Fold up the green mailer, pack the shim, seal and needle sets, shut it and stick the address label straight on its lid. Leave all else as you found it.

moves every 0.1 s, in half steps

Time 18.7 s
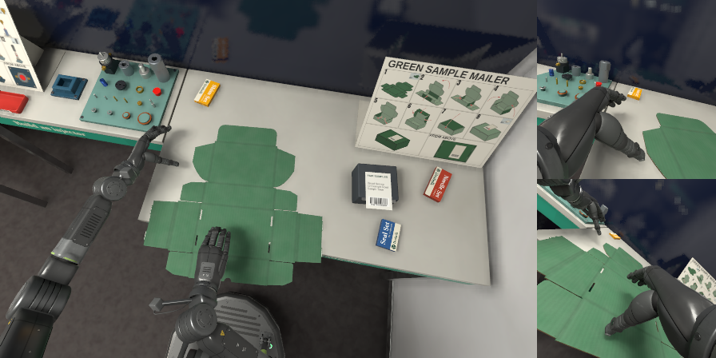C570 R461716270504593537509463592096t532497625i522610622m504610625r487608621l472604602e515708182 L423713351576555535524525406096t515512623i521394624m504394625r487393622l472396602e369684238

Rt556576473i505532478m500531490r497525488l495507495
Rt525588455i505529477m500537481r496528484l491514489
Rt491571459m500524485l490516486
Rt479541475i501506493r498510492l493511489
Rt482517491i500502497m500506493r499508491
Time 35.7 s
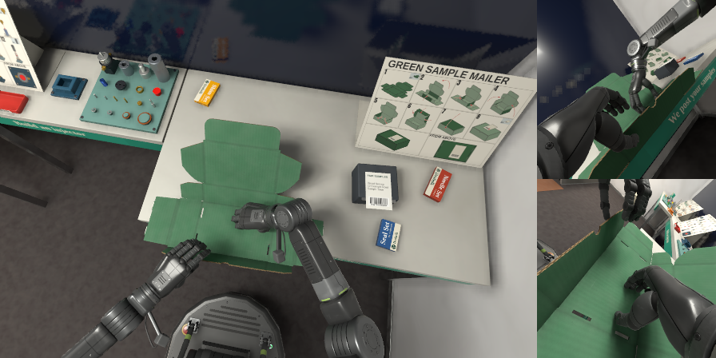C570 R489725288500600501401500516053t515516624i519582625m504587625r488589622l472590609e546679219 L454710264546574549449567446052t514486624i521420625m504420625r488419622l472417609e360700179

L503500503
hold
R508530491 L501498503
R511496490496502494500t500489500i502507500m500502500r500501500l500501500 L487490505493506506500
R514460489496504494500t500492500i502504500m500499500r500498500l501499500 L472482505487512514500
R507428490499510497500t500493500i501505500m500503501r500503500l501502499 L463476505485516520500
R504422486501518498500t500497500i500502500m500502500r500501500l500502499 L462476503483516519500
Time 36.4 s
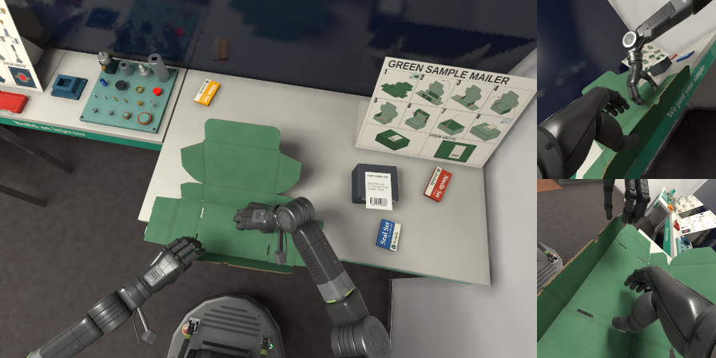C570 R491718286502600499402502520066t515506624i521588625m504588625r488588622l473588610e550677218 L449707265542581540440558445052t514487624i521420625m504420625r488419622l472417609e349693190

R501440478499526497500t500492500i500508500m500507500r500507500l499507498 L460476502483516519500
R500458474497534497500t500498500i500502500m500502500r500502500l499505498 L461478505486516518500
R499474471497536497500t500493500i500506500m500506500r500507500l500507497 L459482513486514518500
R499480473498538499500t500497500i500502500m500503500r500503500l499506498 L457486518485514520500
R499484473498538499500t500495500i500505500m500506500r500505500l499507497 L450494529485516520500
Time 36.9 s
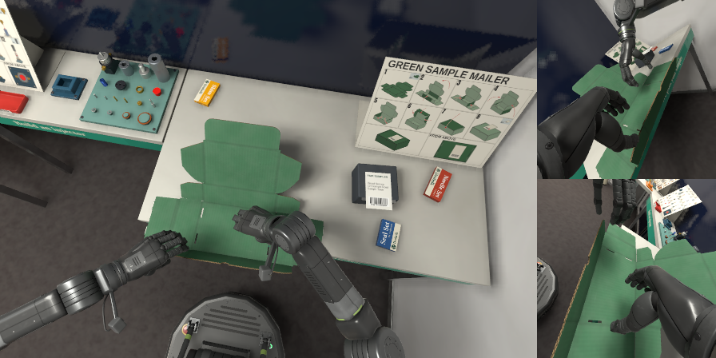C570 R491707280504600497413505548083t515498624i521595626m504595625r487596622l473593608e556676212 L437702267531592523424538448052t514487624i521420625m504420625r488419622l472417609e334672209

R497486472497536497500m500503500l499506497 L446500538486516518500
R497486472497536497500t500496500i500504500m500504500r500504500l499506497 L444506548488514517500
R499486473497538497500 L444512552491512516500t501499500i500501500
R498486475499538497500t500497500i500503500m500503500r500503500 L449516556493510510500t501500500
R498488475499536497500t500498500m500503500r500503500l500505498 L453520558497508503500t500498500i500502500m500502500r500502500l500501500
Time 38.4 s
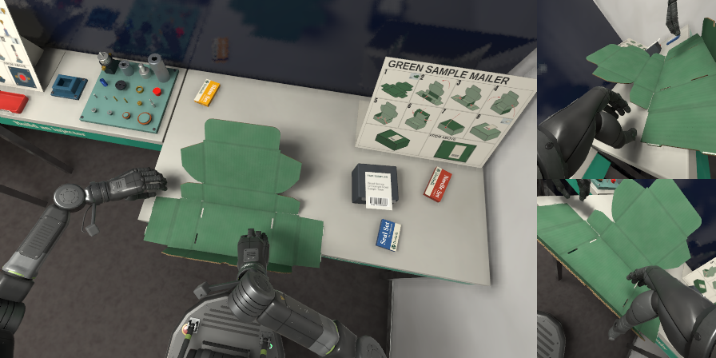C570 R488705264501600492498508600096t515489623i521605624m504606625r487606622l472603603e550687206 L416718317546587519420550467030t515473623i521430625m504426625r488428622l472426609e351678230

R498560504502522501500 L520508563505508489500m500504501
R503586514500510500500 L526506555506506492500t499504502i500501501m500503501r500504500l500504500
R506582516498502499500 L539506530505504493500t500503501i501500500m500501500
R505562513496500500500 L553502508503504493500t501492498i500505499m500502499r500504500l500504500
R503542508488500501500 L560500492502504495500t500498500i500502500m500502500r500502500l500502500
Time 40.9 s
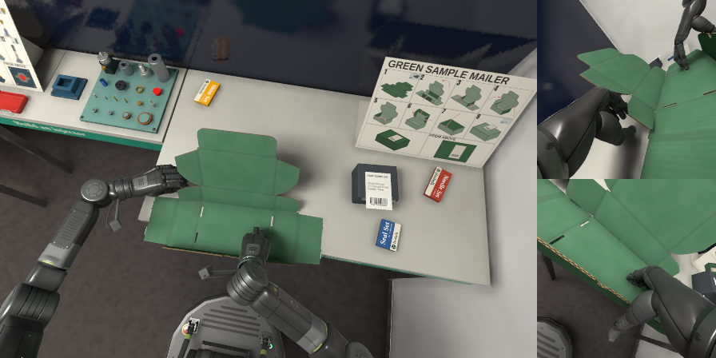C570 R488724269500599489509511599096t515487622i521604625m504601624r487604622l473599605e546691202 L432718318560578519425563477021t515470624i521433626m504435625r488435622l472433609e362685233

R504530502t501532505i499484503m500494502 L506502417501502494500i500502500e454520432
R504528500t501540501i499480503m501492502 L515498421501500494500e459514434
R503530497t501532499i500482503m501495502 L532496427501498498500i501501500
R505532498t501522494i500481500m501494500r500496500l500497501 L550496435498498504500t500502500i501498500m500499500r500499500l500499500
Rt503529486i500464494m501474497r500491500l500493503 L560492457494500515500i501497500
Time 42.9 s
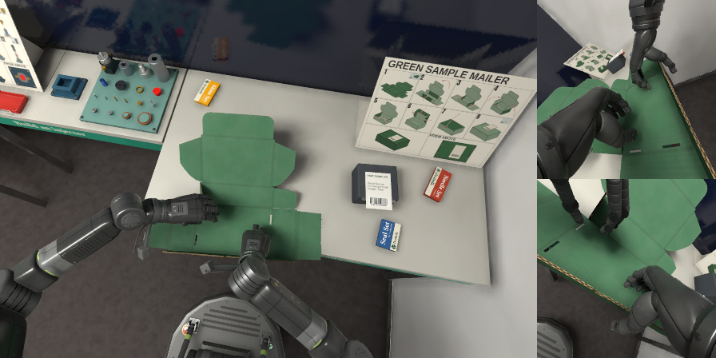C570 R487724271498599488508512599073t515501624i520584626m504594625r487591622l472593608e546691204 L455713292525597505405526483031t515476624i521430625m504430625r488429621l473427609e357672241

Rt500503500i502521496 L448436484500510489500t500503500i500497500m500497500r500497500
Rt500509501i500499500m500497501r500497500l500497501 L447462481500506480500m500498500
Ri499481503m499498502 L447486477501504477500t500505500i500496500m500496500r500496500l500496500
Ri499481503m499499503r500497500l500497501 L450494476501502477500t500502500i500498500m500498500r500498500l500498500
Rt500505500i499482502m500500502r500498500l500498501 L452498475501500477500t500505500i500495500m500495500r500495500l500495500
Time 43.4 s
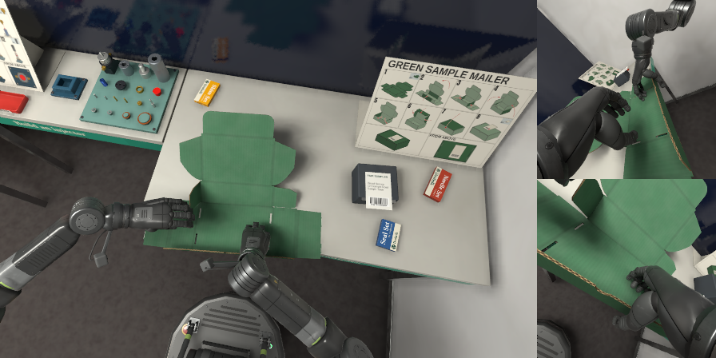C570 R487724273499599489508511599073t515509625i522603623m504591623r487588622l472590609e546691204 L440701285542591505410542490041t515481624i521425625m504425625r488425621l472422609e343669230

Ri499483502m500500502r500498500l500498500 L457500474501498477500t500502500i500498500m500498500r500498500l500498500
Rt500503500i499484502r500498500l500498500 L463504471503498477500t500506500i499494500m500494500r500494500l500494500
Rt500503500i499484502m500498502r500497500l500497500 L469506467505498478500t500502500i499499500m500499500r500499500l500499500e471502441
Rt500501500 L476510459504496480500t500507500i500494500m500494500r500494500l500496500
Rt500499500i499487502r500498500 L483512453504494480500t500502500i500499500m500499500r500499500l500499500
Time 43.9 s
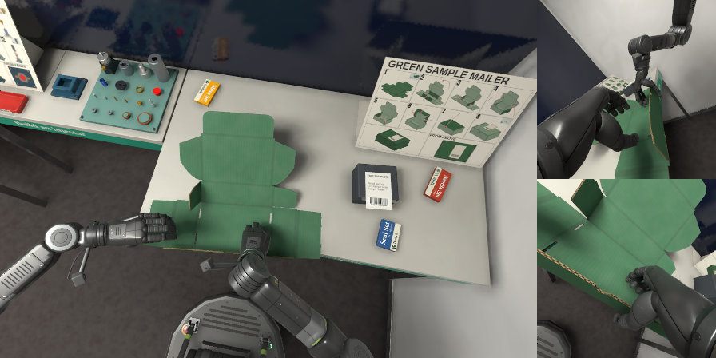C570 R488724273499599489508511599067t515512625i522598624m504591624r487585622l472586609e546691204 L431701277558581509420559490050t515486624i521420625m504421625r488420621l472418609e334670214

Rt500498500l500499500 L496518455505494483500t500507500i500494500m500493500r500493500l500493500
Rt500498500r500499500 L507524464505496485500t500501500i500499500m500498500r500498500l500498500
Rt500498500i499490501m500498501 L527536483504498486500t501506500i500493500m500493500r500493500l501497500
L542546503502498490500t501505500r500495500l500496499
L535534509501500494500i500495500l500497499
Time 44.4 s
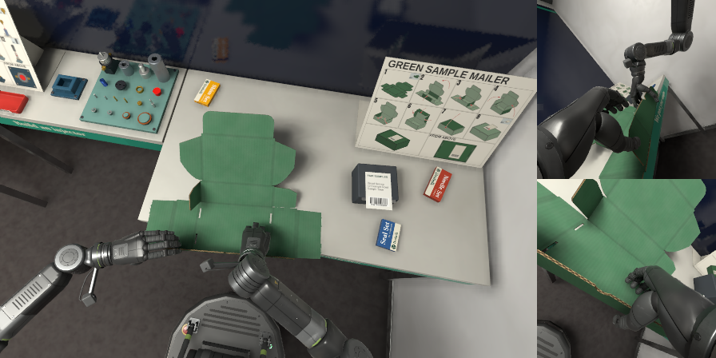C570 R488724273498599489508511599068t515510625i522595625m504591624r488583622l472585609e546691204 L434709269570570515431571490066t515494624i521412625m504412625r488411621l473411609e338680203

Rt500499500 L517514505l500497499
Ri499491501m500499501 Lt500501500
hold
hold
hold
L507498534e508500527
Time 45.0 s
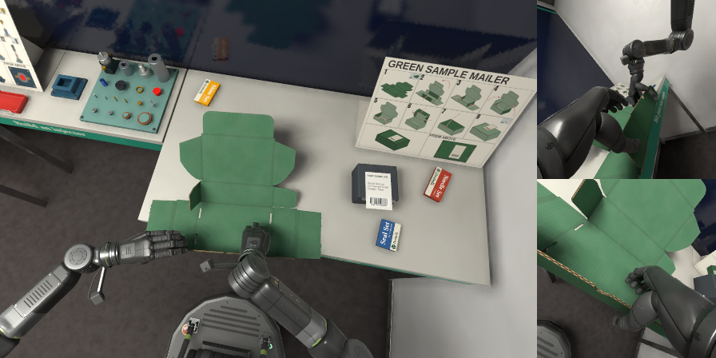C570 R488724273498599489508511599069t515509625i522595624m504591624r488583622l472585609e546691204 L436711269571569515432572490070t515496624i521410625m504411625r487410621l473408608e340682203

L514496563497500501500
L527496573496506500500
L540498563497512501500
Rt500495500i499495501m500499501r500508500l500506499 L555498550499516502500t498500500
Rt500499500i499491501r500499500l500504500 L564498533498518499500
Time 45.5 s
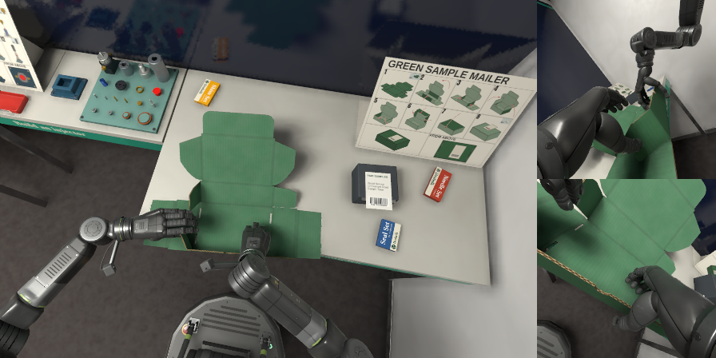C570 R488724273498599489508511599070t515508625i522596624m504591624r487585622l472586609e546691204 L444710284571570508431572494071t517497624i521410625m504411625r488410621l473408608e351685219

Rt500496500i499495501r500506500l500504499 L570496511498518499500t497499500
Rl500503499 L569496491500516500500e539504537
Rt500502500i499491501r500497500l500496500 L561496476500514500500
Rl500495501 L547498468499510502500
L538500464500508500500
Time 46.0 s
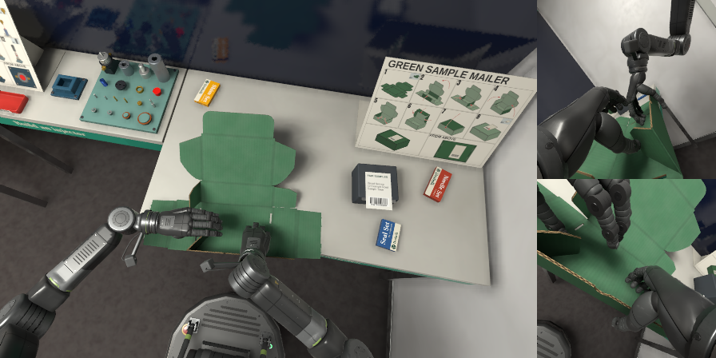C570 R488724273498599489508511599072t515506625i522596624m504591624r488585622l472587609e546691204 L460710280572570497430572503071t513497624i521410625m504411625r487410621l473408608e360687228

L530500465500506500500
L519502478t501498500
L501500498t502498500
L465492520498496499500
L431484538500492500500t502498500i500502500m500501500r500502500l500502501
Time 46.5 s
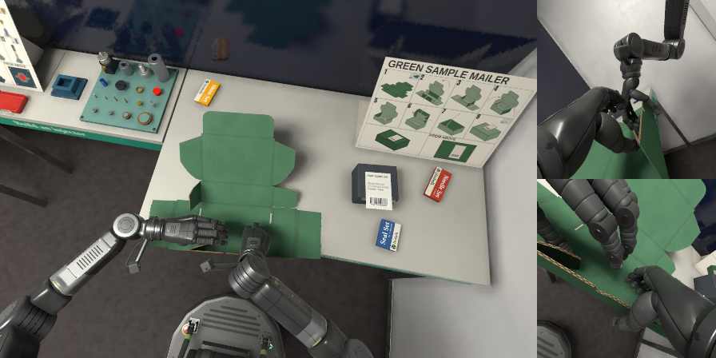C570 R488724273498599490508511599071t515507625i522596624m505591624r488583622l472585609e546691204 L461709277572570495431572504069t514495624i521410625m504411625r488410621l473408608e360688226

L410484537499490502500t501495500i500503500m500502500e450474485
L406490526499490502500t501488500i500506500m500504500r500504500l500504501e446472479
L403496517499490502500t501477498i500512500m500507499e445472471
L406498511500490504500t500499500i500501500m500502500
L406504509500492504500i500499500m500502500r500503500l500503500
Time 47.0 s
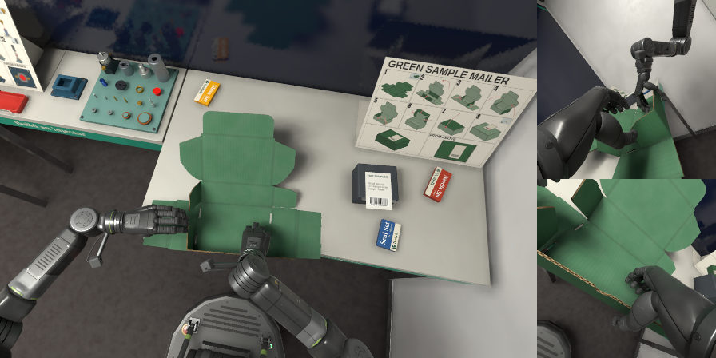C570 R488724273498599490508511599071t515507625i522596624m504591624r488583622l472585609e546691204 L437707283571571502429571498046t516479624i521420625m504416625r488414621l473412609e346680220

L409512508498492504500t499508501i500499500m500503501r500505500l499503500
L412520507498494504500t500502500i500503500m500504500
L415524509500496504500t500498500i500502500m500502500r500502500l500501500e476480485
L417528510499496506500t500499500r500504500l500504500
L424530508t501490499i500505500m500503500
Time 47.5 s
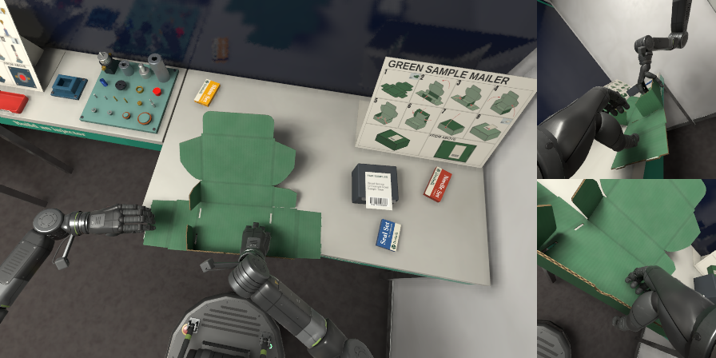C570 R488724273498599489508511599071t515507625i522596624m504591624r488583622l472585609e546691204 L410712286567574506427568494052t515486624i521419626m504419625r488419621l472416609e338675214

L456518505498498504500t500499500i500502500m500502500r500502500l500501500
L488506503t500492499i500505499m500503499r500501500l500501500
Lt500503500i500501500m500501500
L504500502i500499500
Li500499500
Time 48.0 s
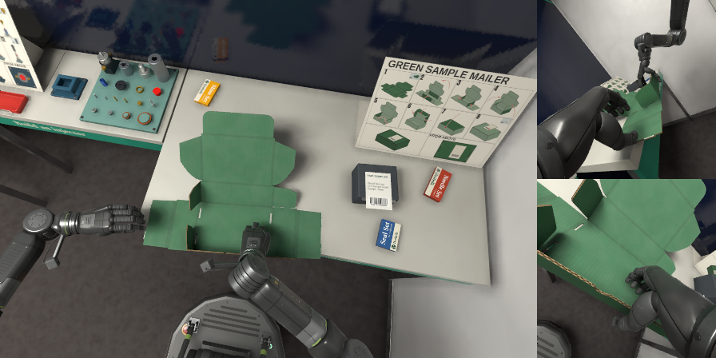C570 R488724273498599489508511599071t515507625i522596624m504591624r488583622l472585609e546691204 L404714286566574507426567493044t515482624i521423625m504422625r488422621l472419609e337675214

L502500501500500500500
L504522502t500498500i500501500m500501500r500502500l500503500
L504560502t500487498i500506499m500503499
L518574499t500500501i500500501m500501500r500503500l500503500
L538560499t500490499i500505500m500504500e531528509
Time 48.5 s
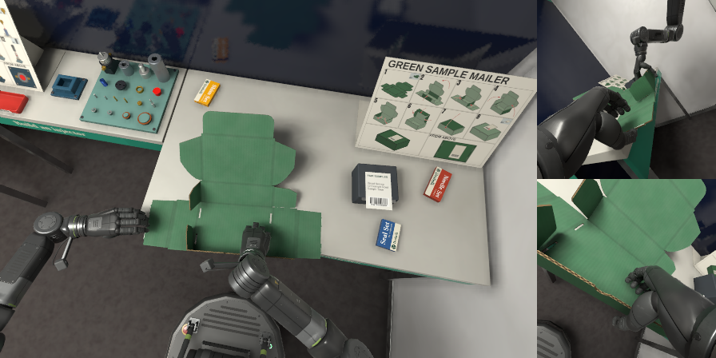C570 R488724273498599489508511599071t515507625i522596624m504591624r488583622l472585609e546691204 L404722286567574507426567493037t515477623i521426625m504424625r488423621l472422609e342680214

L546526499t500502501i500501501m500501501r500502500l500502500
L542492499500500500500t500496500i500503500m500501500r500502500l500502500
L529464499501500498500t501488497i500508498m500504499r500504500l500504500
L516444503t500502500i500503500m500504500
L515432506500502496500t500495499i500504500m500502500r500506500l500505500
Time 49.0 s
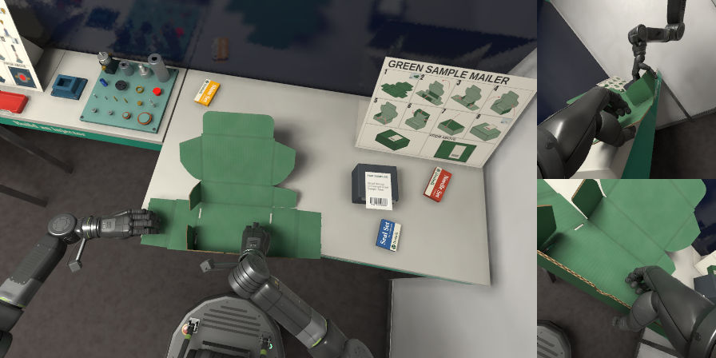C570 R488724273498599489508511599071t515507625i522596624m504591624r488583622l472585609e546691204 L414721285567574507427568493025t516470623i521432625m504429625r488428621l472427609e342681214

L521422511500504496500t501486496i500508498m500503499l500504500e484476512
L533422514500504496500t502478493i500511497m500504498
L545428517499506497500t502475490i500512496m500506498
L557432520501506498500t501488495i500505498m500503499
L563438521501506498500t497521507i500490503m500500502r500499500
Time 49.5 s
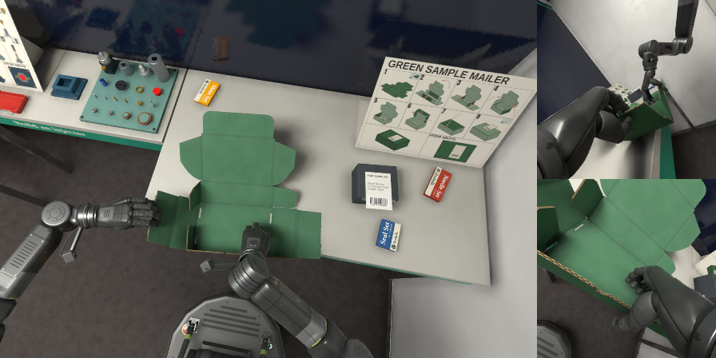C570 R488724273498599489508511599071t515507625i522596624m504591624r488583622l472585609e546691204 L423702288570572503428570496001t518454618i521441623m504434623r488433621l472430609e342677220

L567446521501506498500t497527508i500489503
L576458520499506497500t497528506e534500548
L583472519500506500500t498516502i500498501
L586486518500506500500t499507500i500501500
L587500516500506500500t499500500i500502500r500501500
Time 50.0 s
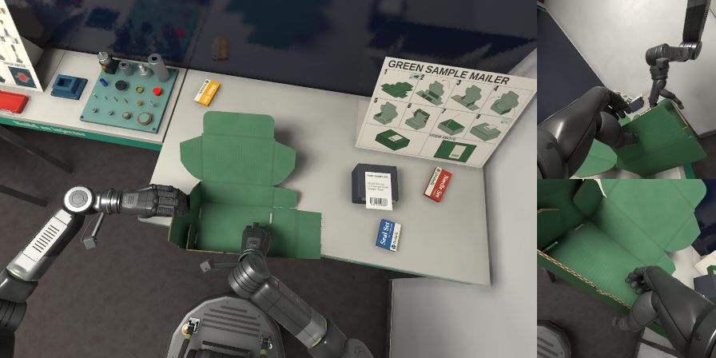C570 R488724273498599489508511599071t515507625i522596624m504591624r488583622l472585609e546691204 L441692292570571500429570500039t514486626i521431626m504433625r488432622l472430609e352677232

L585512515500506500500t500496500
L562524512500504500500t501487498i500503499m500501499r500505500l500505500
L528534510500504500500t501482497i500505499m500502499r500501500l500501500
L496534509500506500500t501482497
L482526507t500488498i500503499m500502500
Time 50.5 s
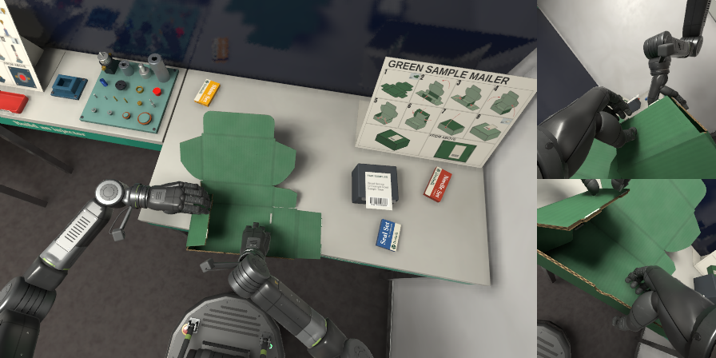C570 R488724273498599490508511599071t515507625i522596624m504591624r488583622l472585609e546691204 L454698295570571495429570504020t516471623i521436625m504434624r488434622l472432609e363681238

L482520505501502498500t500492498i500503499m500502500e496498498
L489522504t499495499i500504499m500503500
L497526503t498511503i500496501m500499501
L499528502t497516505
L499524502t497519505
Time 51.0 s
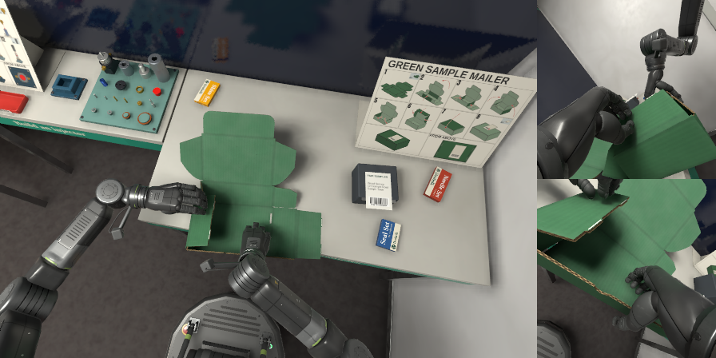C570 R488724273498599489508511599071t515507625i522596624m504591624r488583622l472585609e546691204 L452703296571570495430571505012t516463622i521436625m504435625r488434622l472431609e364681237

Lt497518504
Lt497517503
Lt497517502
hold
Lt497514501
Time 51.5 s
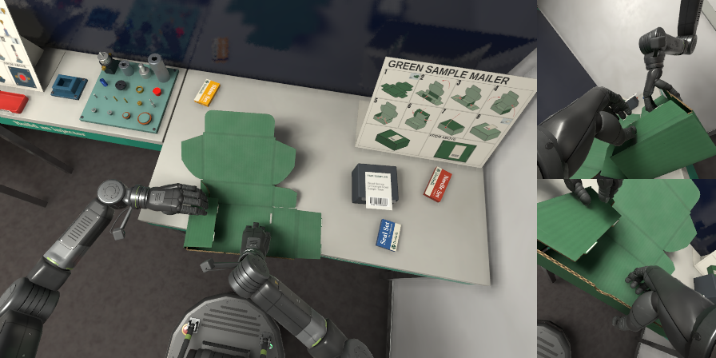C570 R488724273498599489508511599071t515507625i522596624m504591624r488583622l472585609e546691204 L452703296571570495430571505023t515473625i521434625m504435625r488434622l472431609e364682237

L499508502
hold
hold
R504488486493494497500
R503448484502488496500 Lt497510501
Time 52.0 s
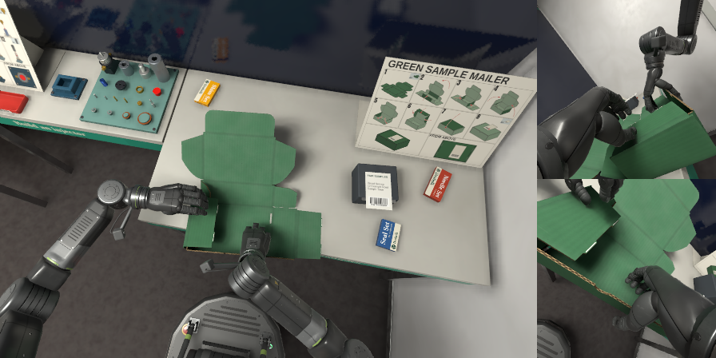C570 R488724273499599489508511599071t515508625i522595624m505592624r488583622l472585609e546691204 L452703296571570495430571505024t515474625i521434625m504435625r488434622l472431609e364682237

R496420494517486496500t500499500i499497501r500502500l500502500
R490424493524488495500t500497500i500502500r500506500l500505499
R487438490528490495500t500490500i500508500m500505500r500512500l500510497
R482448490531490494500t500495500i500503500m500501501r500507500l501503499 Lt496509501
R474456491530490491500t500492500i500507500m500506500r500508499l501505498e499498506
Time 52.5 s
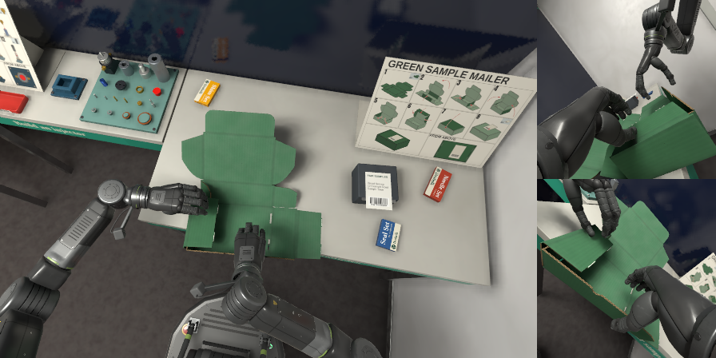C570 R485706270505599512496488599077t515501625i521593626m504593625r487593622l472593608e549688204 L452704296571570495430571505024t516474625i521434625m504435625r488434622l472431609e364682237

R459462493528490490500t500496500i500504500m500503500e485500515 Lt496509501
R434476497525490489500t500495500i500505500m500505500r500505500l500505498e458510527
R412490501521490487500r500503500e432514536 Lt496508501
R400500504515490485500e417514540
R402506505513490486500l500502500e414510537
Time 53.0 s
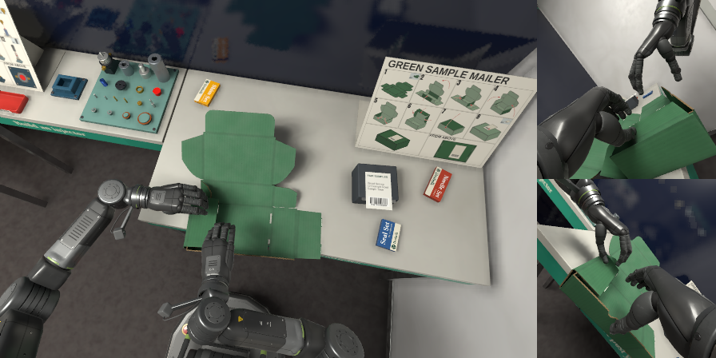C570 R467700271514593534484468594088t515495625i521598626m504598626r487599622l473597606e536690212 L452704296571570495430571505024t515473625i521434625m504435625r488434622l472431609e364682237

R416522503508492491500e429510522 Lt497508501
R437534503504496495500t500501500i500498500m500499500r500498500e451510507 Lt497508501
R463538504499498497500t500503501l500499500
R483534504494498499500t500513502i500494501m500496500r500496500l500498501 Lt498507501
R494526504489496500500t500503500i500498500
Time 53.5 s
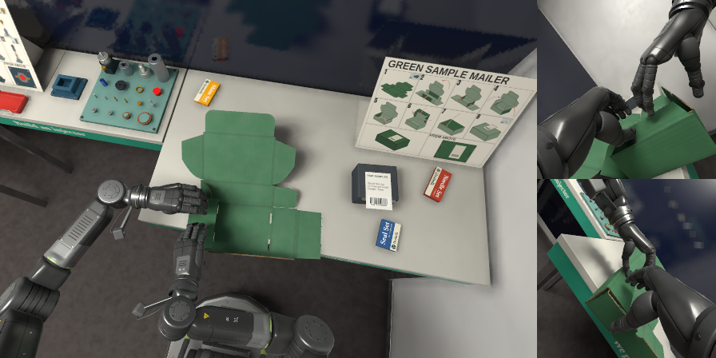C570 R452707272518591537479467592085t515497625i521596626m504597626r487597621l473596607e523693215 L452704296571570495430571505023t514473625i521434625m504435625r488434622l472431609e364682237

R498518504487496499500t500499499
R501508503t500496498 Lt499507500
Rt500505500i500497500m500497499
Rt501520501i500489501m500493500
Rt500499500i501500500m500501500 Lt500506501
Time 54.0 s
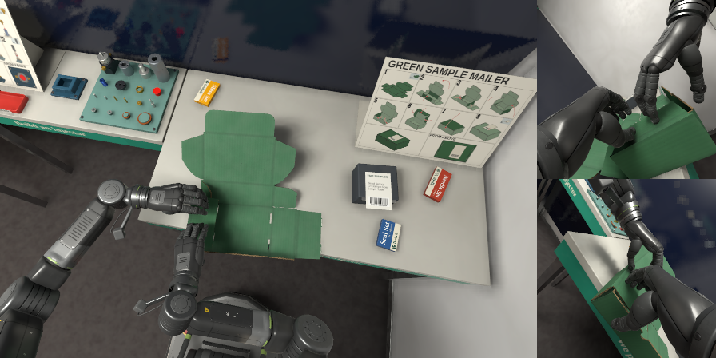C570 R451710273517593532477472593071t515507626i521594626m504591625r487595621l473595607e523693215 L452704296571570495430571505024t514473624i521434625m504435625r488434622l472431609e364682237

Rt500493499 L496500498t500508501i500498500m500498500r500498500l500499500
L487482501500502504500
L474464504501502507500t500510501i500496500m500496500r500496500l500496500
L465468504501500507500t501506500
R504504500i500499500 L462486501499500506500t501499500i500497501m500496500r500497500l500496500
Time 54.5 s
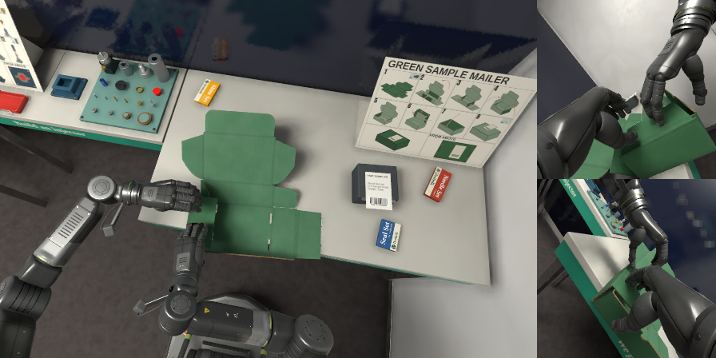C570 R451710273517593532477472593080t515500625i521595625m504594625r487595621l473595607e523693215 L447699297568573495427568506036t514482625i521431625m504431625r488430622l472428609e360679238

L462496501499500506500i500497501m500496500r500497500l500496500
L463498504499500506500t501498500i500496500m500496500r500496500l500496500
Ri500498500 L465498504499500506500t500501500i500496500m500496500r500496500l500496500
L467498505495498507500t500500499i500499500m500499500r500499500l500499500
L470502509489494506500t500504500i500496500m500496500r500496500l500496500e482484501
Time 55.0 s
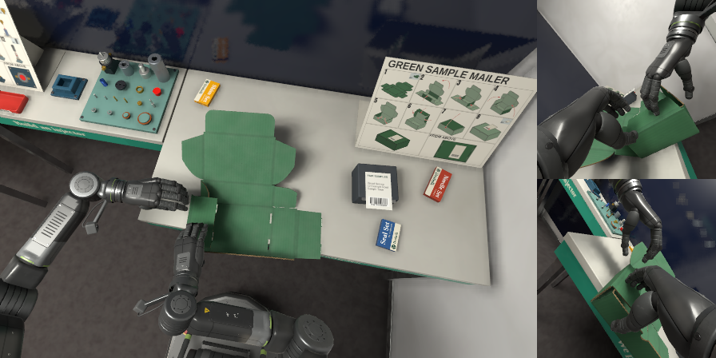C570 R451710273517593532477472593080t515500625i521595625m504594625r487595621l473595607e523693215 L438699298564576494424564505040t515481625i521426626m504426625r488425622l472423609e355676237

R504504500496500498500 L475504513484490506500t500502500i500499500m500499500r500499500l500499500
L480508520476486505500t500506500i500494500m500494500r500494500l500495500
Ri500497501 L486510522471484502500t500502500i500498500m500498500r500498500l500499500
L493510521469482502500t500505500i500495500m500495500r500495500l500495500
L497510521469482502500t500502500i500499500m500499500r500499500l500498500
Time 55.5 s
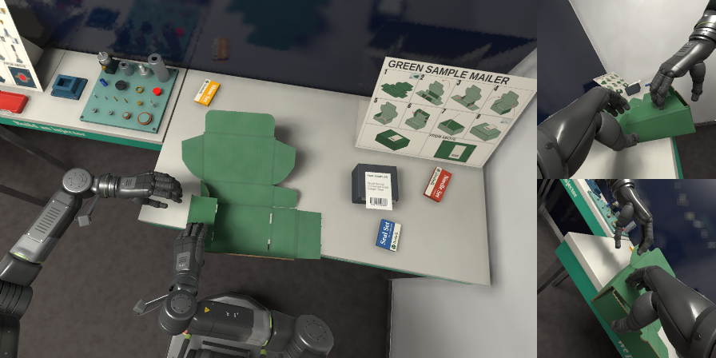C570 R451710273517593532476472593080t515500625i521595625m504594625r487595621l473595607e523693215 L432701303562576484422560480050t515485625i521421626m504421626r488420622l472418610e354673238

L497510521469482502500t500505500i500496500m500496500r500496500l500495500
Ri500497500 L497510521469482502500t500502500i500498500m500498500r500498500l500499500
L497510521469480502500t500504500i500496500m500496500r500496500l500497500
L497512521469480502500t500502500m500498500r500498500
L498510519467482501500t501504500i500496500m500496500r500496500l500496499
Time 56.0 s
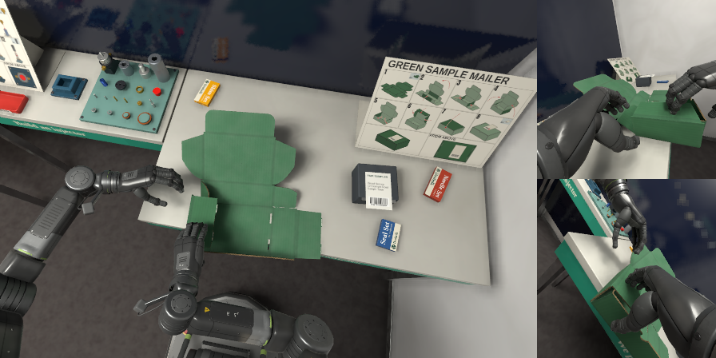C570 R451710273517593532476472593080t515500625i521595625m504594625r487595621l473595607e523693215 L431704308565571473428548451059t514490625i521416626m504416625r487416622l472413610e356673240

Ri500496501 L498510519467482501500
L497510521469480502500t500503500i500497500m500497500r500496500l500497499e503492508
L497512521469480502500t500503500i500497500m500497500l501500500e501490507
L496510520469482502500t500503500m500497500r500497500l501500500
L496510518469482502500t500503500i500497500m500497500r500497500l501500500
